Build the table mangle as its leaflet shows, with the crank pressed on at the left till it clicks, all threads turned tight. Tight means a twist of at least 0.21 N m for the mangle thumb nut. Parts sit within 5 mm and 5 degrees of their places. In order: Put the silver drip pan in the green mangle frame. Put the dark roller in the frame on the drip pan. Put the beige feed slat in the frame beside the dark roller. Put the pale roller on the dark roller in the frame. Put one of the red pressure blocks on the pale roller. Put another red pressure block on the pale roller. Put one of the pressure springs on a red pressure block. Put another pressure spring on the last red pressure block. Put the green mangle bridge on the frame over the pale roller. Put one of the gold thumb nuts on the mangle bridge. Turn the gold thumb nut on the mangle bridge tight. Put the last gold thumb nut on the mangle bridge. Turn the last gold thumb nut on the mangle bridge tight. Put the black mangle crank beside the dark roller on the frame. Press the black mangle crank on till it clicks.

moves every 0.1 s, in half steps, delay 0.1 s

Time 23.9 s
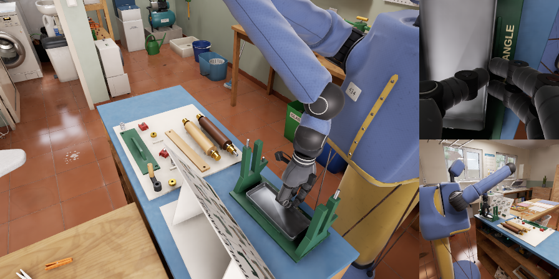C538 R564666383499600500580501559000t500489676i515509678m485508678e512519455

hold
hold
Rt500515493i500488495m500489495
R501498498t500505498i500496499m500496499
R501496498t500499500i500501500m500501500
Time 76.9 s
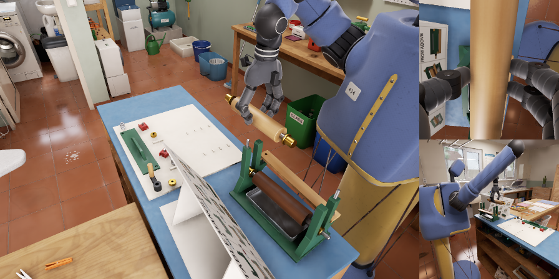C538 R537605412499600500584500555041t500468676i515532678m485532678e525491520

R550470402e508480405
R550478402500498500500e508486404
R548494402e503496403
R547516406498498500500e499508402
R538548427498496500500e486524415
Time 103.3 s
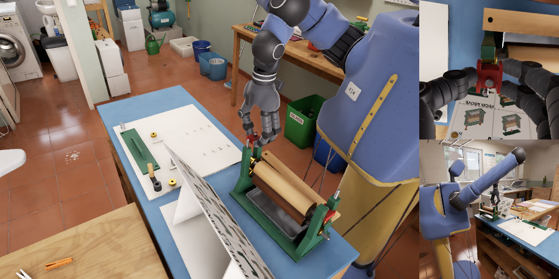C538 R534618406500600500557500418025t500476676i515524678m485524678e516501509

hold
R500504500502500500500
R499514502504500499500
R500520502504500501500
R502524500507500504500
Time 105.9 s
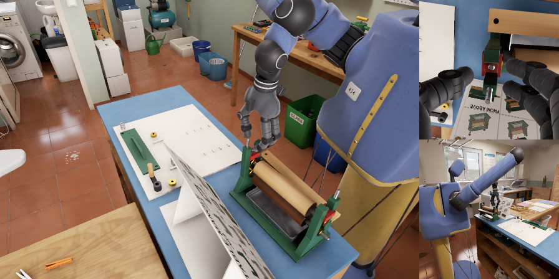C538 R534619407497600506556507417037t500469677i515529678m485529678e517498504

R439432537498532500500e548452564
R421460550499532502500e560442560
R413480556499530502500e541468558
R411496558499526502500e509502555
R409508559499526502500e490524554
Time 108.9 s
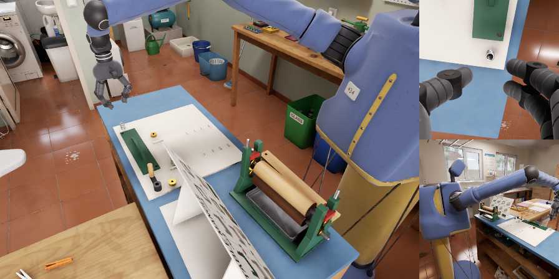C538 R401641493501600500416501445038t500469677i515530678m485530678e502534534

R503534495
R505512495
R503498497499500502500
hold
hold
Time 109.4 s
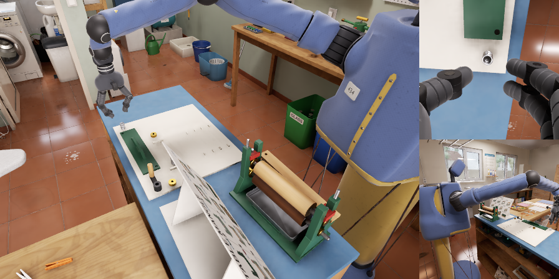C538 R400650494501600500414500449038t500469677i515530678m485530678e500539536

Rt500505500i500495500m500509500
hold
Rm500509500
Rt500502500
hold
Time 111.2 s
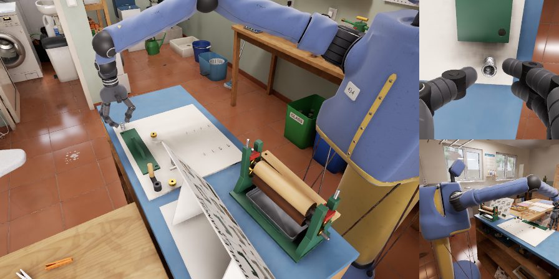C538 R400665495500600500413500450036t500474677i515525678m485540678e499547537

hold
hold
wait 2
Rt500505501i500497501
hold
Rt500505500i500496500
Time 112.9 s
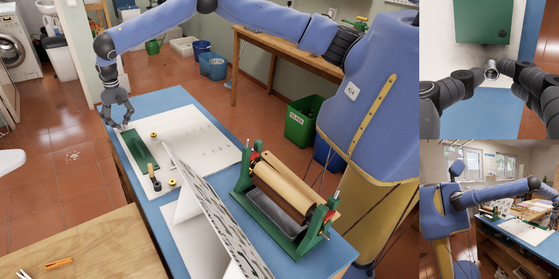C538 R400666495500600500413500450022t500484677i515518679m485540678e498548538

R504478499
R504460499
R504436499500496500500
R505416497500494500500
R520402487500488500500
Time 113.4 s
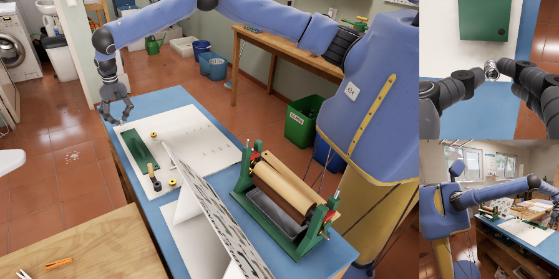C538 R400659495500600500414500449022t500484676i515518679m485540678e500544538

R537400475500480500500
R555410464500476500500e522446505
R569426455501476498500e525452508
R580440448501478498500e524460513
R587452444500480498500e522466515
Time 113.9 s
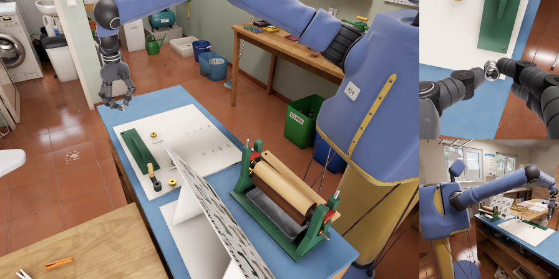C538 R411636488499600500424499435022t500484676i515518679m485540678e506530542

R591462441500480498500e520470516
R592468439500480498500e517476510
R592472439500478498500e514478507
R594474438500478498500
R594472438500476498500
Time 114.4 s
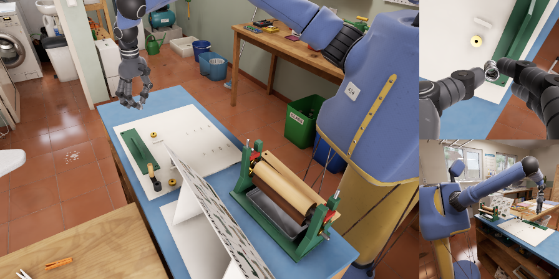C538 R433627473499600500437499422022t500484676i515518679m485540678e513520547

R592474439500476498500
R592472437500476498500e511472487
R592474437501476498500e521450474
R594472436501476498500e522448472
R594472436499476496500e516464480
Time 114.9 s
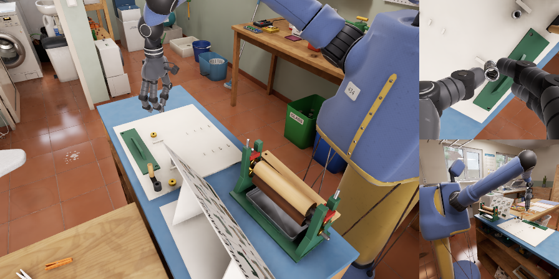C538 R457620457498600500456500410022t500484676i515518679m485540678e518511546

R594474438499476496500e510476483
R592474439500474498500e508478482
R592474439500474498500e507478478
R592472437500476498500e506478474
R594474436500478498500e507478470
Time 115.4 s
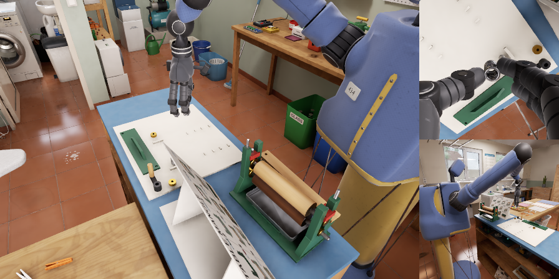C538 R479614443498600500475500403022t500484676i515518679m485540678e522502540

R594474436500478498500e507478468
R592474437500476498500e506478466
R592472437500476498500e507478461
R594474436500478498500e507478459
R594474436500480498500e506478457
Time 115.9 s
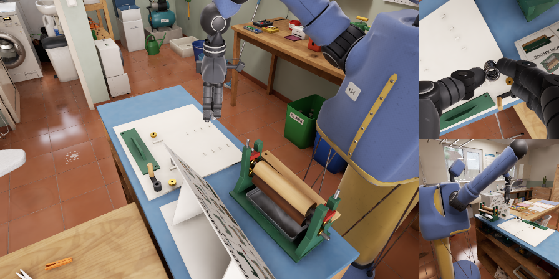C538 R505607425498600500498500400022t500484676i515518679m485540678e525494530

R593480434499482496500e505480452
R591490435499482496500e502486448
R581518444500480498500e489500447
R565544456500478498500e478514452
R539558472500484498500e471526464
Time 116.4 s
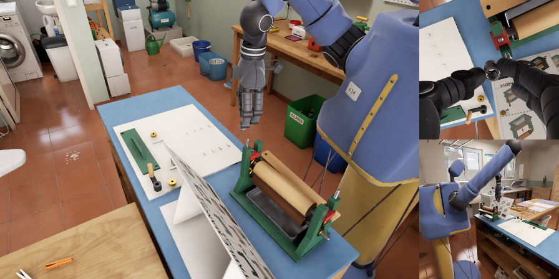C538 R528604410498600501516501401022t500484676i515518679m485540678e527488516

R516556488500492498500e469532483
R503534497498498499500e479524499
R504512499
hold
hold
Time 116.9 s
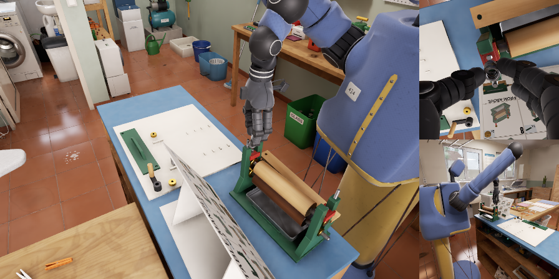C538 R532615406499600500523500403022t500484676i515518679m485540678e523492510

hold
hold
hold
R501498498
R501498498
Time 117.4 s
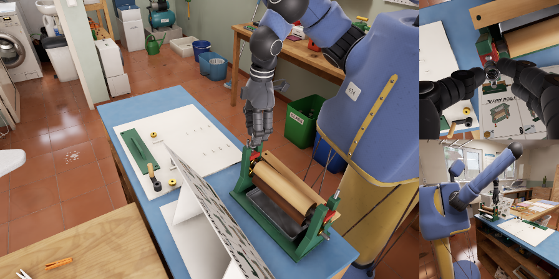C538 R532615406499600500523500403022t500484676i515518679m485540678e522493510

hold
hold
R500504502495500497500
R501512506492500494500
R499518506
R502520501
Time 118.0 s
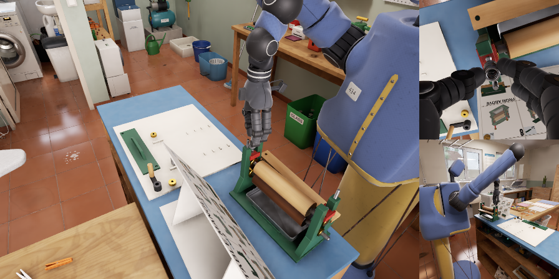C538 R532617407502600496523496403022t500484676i515518679m485540678e521495513

R503522497
R503522497
R503520497
R502516500
R502514500498500500500
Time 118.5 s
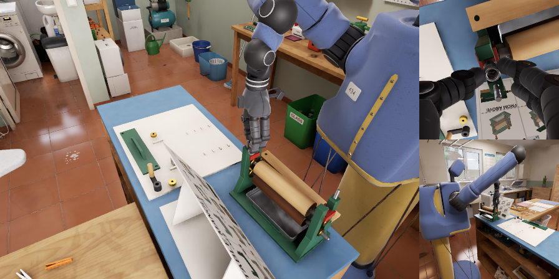C538 R532624407502600496523496403022t500484676i515518679m485540678e517499512

R504512499
R504508499
hold
hold
hold
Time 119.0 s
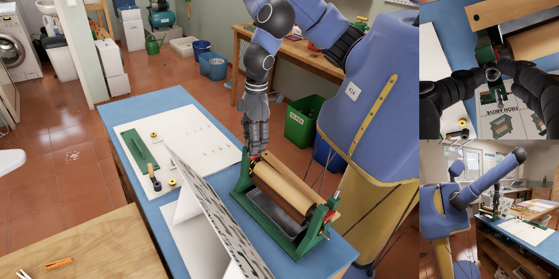C538 R532626407502600496523495403022t500484676i515518679m485540678e516501512

hold
hold
hold
R504496499e502496501
hold
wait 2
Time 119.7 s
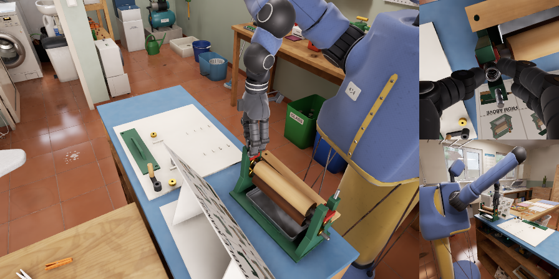C538 R532626407502600496523495403022t500484676i515518679m485540678e516500512

Rt500496499i500504500
hold
hold
Rt500495500i500503500
Rt500493501
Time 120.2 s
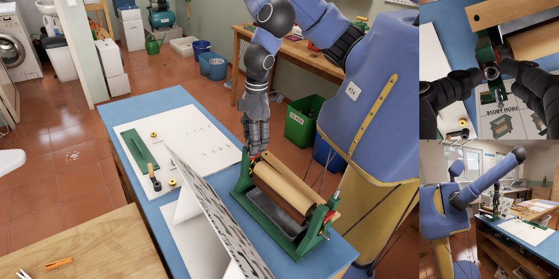C538 R532626407502600496523495403027t500481675i515521679m485540678e516500512

hold
Ri500501499
Ri500501499
hold
hold
R503480497
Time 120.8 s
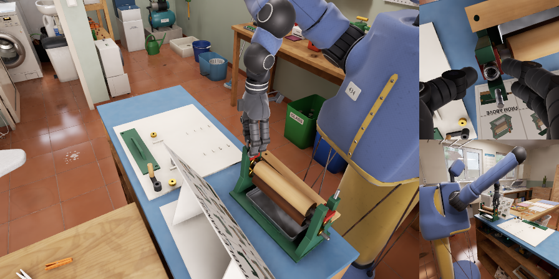C538 R532626407502600496523495403035t500474676i515524678m485540678e516500512

R501458498
R499432494502500501500
R491416490504500501500e538456503
R479408480505500503500e541450492
R469408473505500503500e539454480
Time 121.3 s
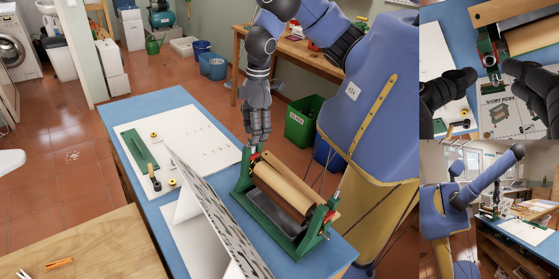C538 R531613406502600497523496403035t500474676i515524678m485540678e522494514

R471422472505500503500e531462476
R476440479504500501500e526472479
R489466490
hold
R502498500500500502500
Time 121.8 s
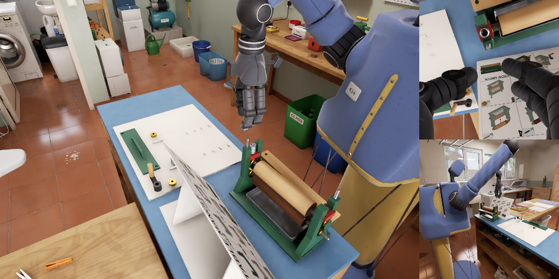C538 R524596401501600500523500403035t500474676i515524678m485540678e530485510

hold
Rt500492500i500508500m500493500
Rt500483500i500516500m500501500
Rt500477500i500522500m500511499
Rt500474500i500525500m500521500
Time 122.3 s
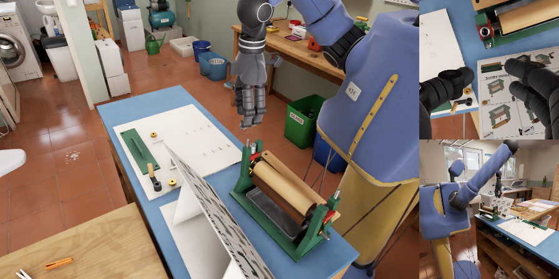C538 R524596401500600500523500403044t500467676i515531678m485537678e530485510

Rt500476500i500528500m500525500
Rt500473500i500529500m500527500
Rt500474500i500524500m500522500
Rt500471499i500523500m500523500
Rt500484500m500515500
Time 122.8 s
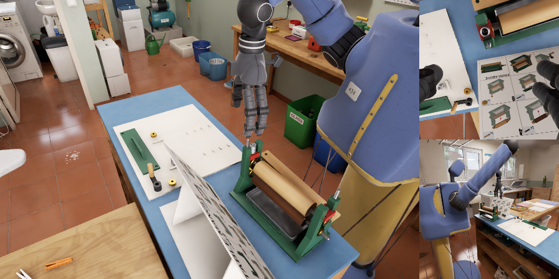C538 R524596401500600500523500403123t500426677i515572679m485572679e530485510

Rm500508500
Rt500498500i500506499m500505499
R502488500500504500500t500513500i500492499m500492499
R497470503500512500500i500489500m500489500
R480468513500522500500t500511499i500489499m500489499
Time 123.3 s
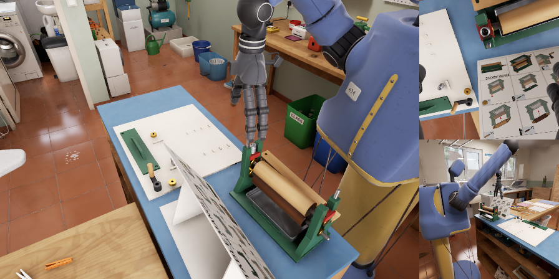C538 R524595401500600500522500403152t500412677i515587679m485586679e530484510

R459486524500530502500t500507499i500489499m500489499
R439514535500534500500t500505500i500489500m500489500
R428540542502534500500t500505500i500488500m500488500e474532531
R424554545502534500500t500506500i500487500m500487500
R428558544500534502500t500507500i500488500m500488500
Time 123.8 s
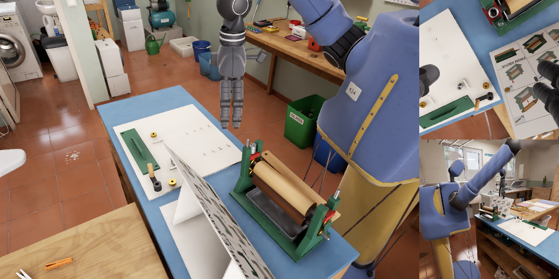C538 R511596409501600500496500400116t500428677i515567678m485567678e528488517

R430560543501534504500t500508500i500488500m500488500
R429560546501536504500t500508499i500488500m500488500e468546528
R428560544500536502500t500509500i500488500m500488500e470546528
R428560544500538502500t500509500i500488500m500488500e470548528
R428562544500536502500t500510500i500488500m500488500e469550526
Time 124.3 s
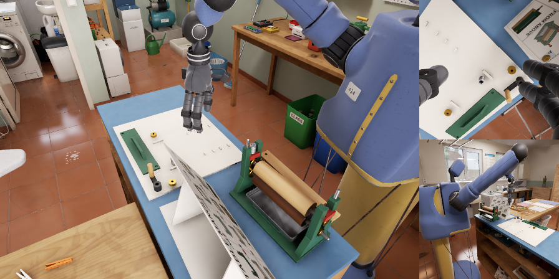C538 R493610420501600500468501405089t500438677i515550678m485550678e519500524

R428560542500534502500t500510500i500488500m500488500e471550525
R430564542500530502500t500511500i500488500m500488500e471552523
R432568541501530504500t500512500i500488500m500488500e470554522
R440576535501530504500t500512500i500495500m500495500e471554515
R453584528499532502500t500512500i500495500m500495500e470560511
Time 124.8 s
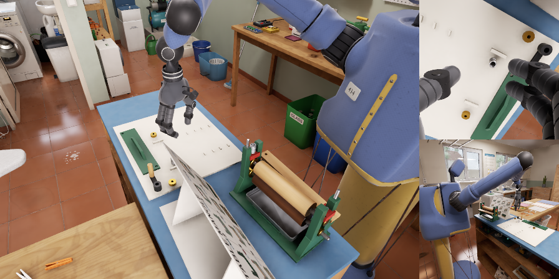C538 R472630433501600501438501422053t500455677i515530678m485530678e512513530

R469582518499526502500t500512500
R487570507500516502500t500501500i500498500m500498500
R500546498500508502500t500503499i500496499m500496499
R503518497t500502500i500499500m500499500
Rt500506499i500498499m500498499
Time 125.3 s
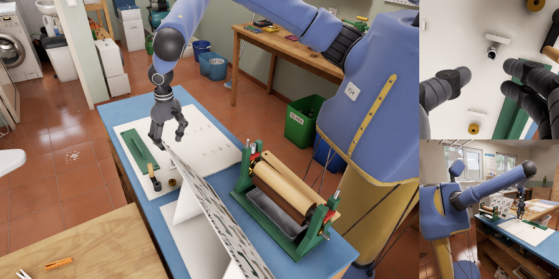C538 R464650438501600501424501435036t500466677i515526678m485525678e505525531

R504496499t500508498i500496499m500496499
Rt500501500i500501500m500501500
Rt500502501i500501501m500506501
Rm500506501
Rm500506501
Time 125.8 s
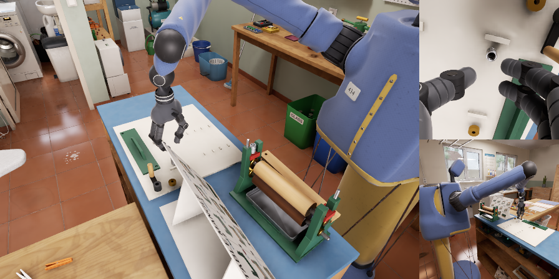C538 R464650438500600500424501435029t500472676i515524677m485525677e505525531

Rm500505500
Rm500505500
Rm500505500
Rm500506500
Rm500506500
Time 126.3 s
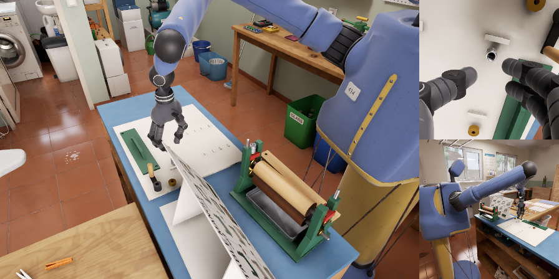C538 R464650438500600500424501435032t500474677i515525678m485533678e505525531

Rm500506500
hold
hold
hold
R503516497500500502500
